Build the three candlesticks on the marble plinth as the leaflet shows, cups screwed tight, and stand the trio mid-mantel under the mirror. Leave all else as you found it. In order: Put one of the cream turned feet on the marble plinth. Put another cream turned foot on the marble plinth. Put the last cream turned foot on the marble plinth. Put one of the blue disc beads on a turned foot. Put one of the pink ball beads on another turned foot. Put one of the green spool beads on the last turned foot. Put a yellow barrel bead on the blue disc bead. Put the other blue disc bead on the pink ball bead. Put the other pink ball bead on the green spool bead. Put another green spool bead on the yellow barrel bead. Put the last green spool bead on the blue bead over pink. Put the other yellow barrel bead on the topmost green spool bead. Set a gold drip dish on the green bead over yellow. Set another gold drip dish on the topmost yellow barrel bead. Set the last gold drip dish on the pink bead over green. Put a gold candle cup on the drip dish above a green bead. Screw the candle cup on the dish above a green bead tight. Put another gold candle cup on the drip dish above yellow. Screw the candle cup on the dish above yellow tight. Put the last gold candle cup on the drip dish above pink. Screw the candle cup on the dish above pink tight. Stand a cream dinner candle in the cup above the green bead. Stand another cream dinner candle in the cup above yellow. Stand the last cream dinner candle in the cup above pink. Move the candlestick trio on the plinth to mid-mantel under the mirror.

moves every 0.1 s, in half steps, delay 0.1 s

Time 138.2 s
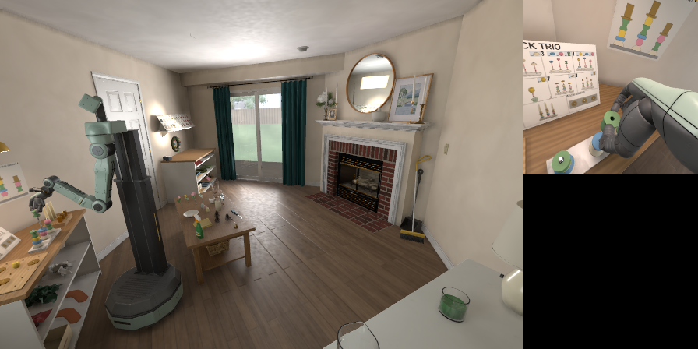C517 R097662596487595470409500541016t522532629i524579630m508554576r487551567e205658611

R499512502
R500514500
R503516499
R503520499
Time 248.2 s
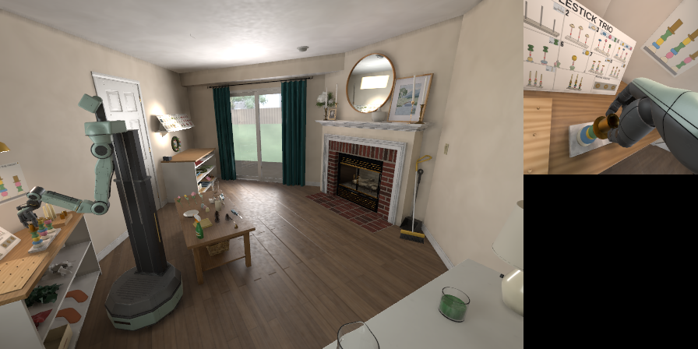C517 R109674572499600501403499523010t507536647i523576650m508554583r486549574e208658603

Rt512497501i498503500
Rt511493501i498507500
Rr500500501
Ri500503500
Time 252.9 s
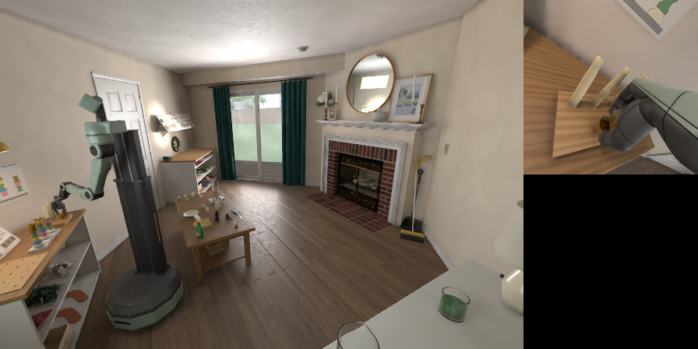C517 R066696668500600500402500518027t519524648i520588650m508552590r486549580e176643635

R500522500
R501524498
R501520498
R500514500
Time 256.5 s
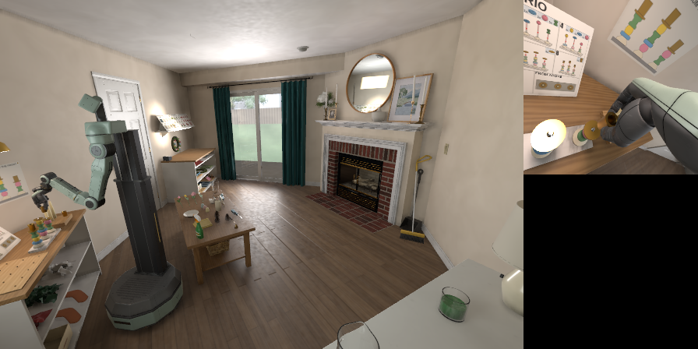C517 R088662617499600500403499522013t519533649i521578650m508554576r486552567e190653614

R536478417
R528486433
R521498450498502499500
R512508470
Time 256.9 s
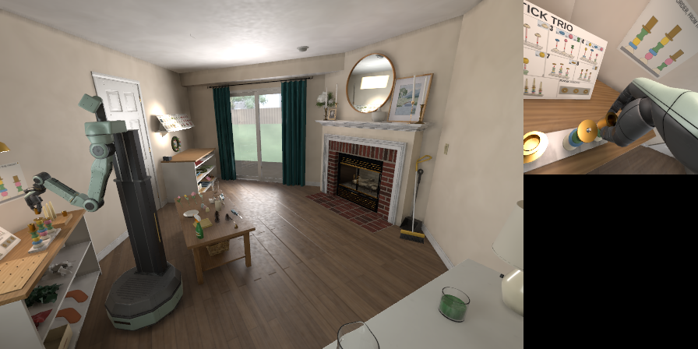C517 R095658600500600501403500523013t520533649i521578650m508554575r486552567e193654608

R505516487
hold
R500504500
hold
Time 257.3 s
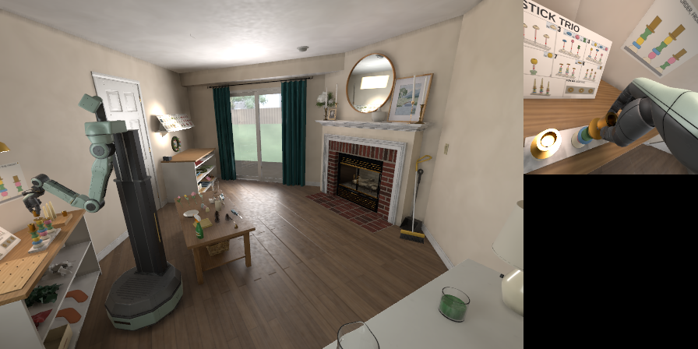C517 R097660596500600500403500525013t520533649i521578650m508554575r486552567e195654607

hold
hold
R502504501
R503510499503500499500
R503510499
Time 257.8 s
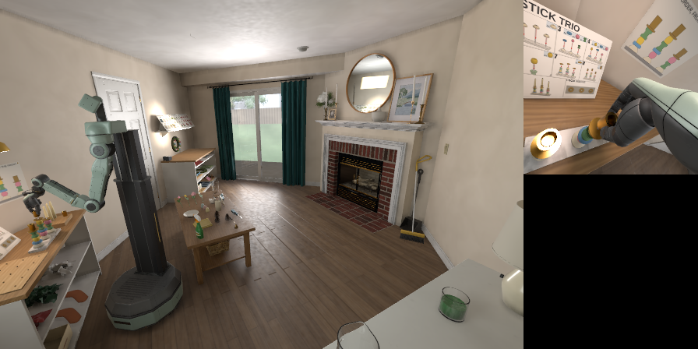C517 R097661596500600500403500524013t520533649i521578650m508554575r486552567e195655607

R503508499
R500508500
R500508500
R500506500
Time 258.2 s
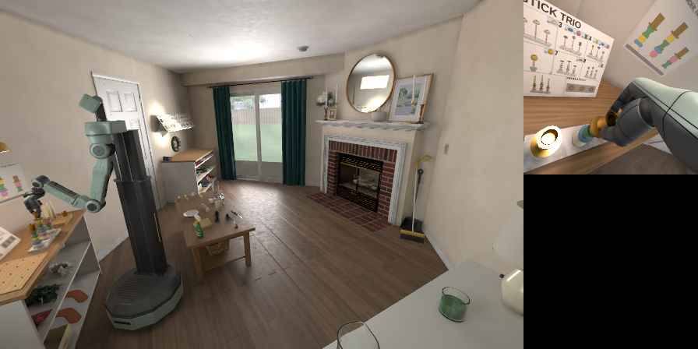C517 R097663596500600501403500524013t520533649i521578650m508554575r486552567e196655607

R500504500
R500502500
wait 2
Rt501508498i501492498m500500501r500500501
Rt500496500i500504500m500500503r500499502
Rt498495500i502505500r500499503
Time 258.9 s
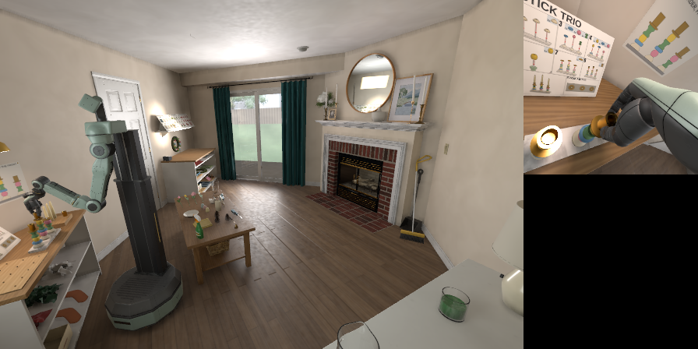C517 R097664596500600501403500524014t520533649i521578650m508554576r486552567e197655607

Rt491498500i508502500m500500503r500499503
Rt485503500i514497500m500500503
Rt483509500i516492500r500500502
Rt489510500i510491500m500500502
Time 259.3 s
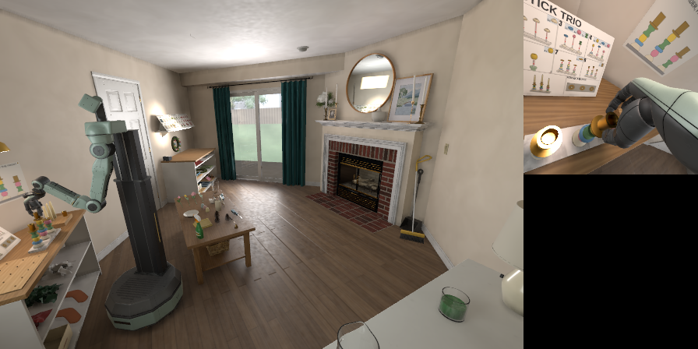C517 R097664596500600501403500524018t510530649i530581650m508554580r486550571e197655607

Rt500511500i502490499r500500502
Rt509514499i494486497m500500501
Rt513515498i492485495m500500501
Rt514509499i493489496
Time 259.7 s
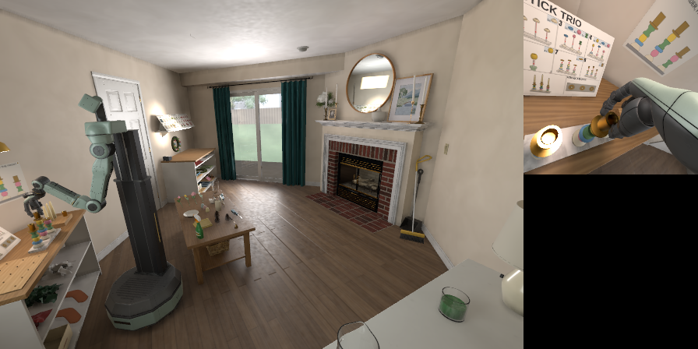C517 R098664596500600501403500524001t502541649i538570650m508554582r486550573e197655607

Rm500500501r500500501
Rt514509499i493489496
Rt514511498i492489495
Rt515512497i492489495
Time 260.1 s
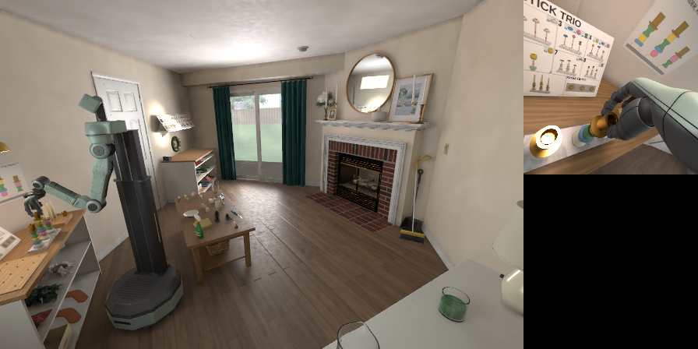C517 R097664596500600501403500524005t506539649i535572650m508554583r486550574e197655607

Rt515513496i492488495
Rt515515495i494486495m500500501
Rt513516495i495485495
Rt511518495
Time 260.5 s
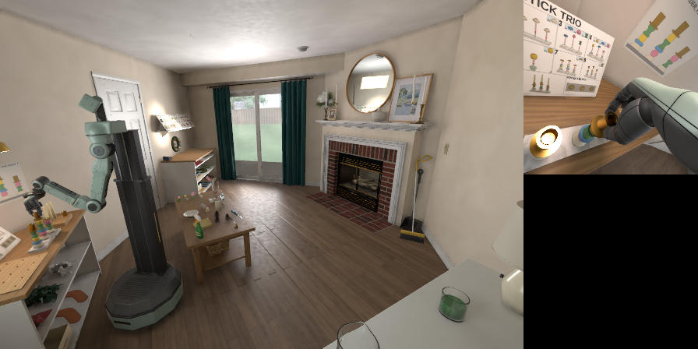C517 R097664596500600501403500524012t514534650i525577650m508554583r486550574e197655607

Rt503500500i497502500
Rt501497500i499505500
Rt500496499
Rt495498499i505502499
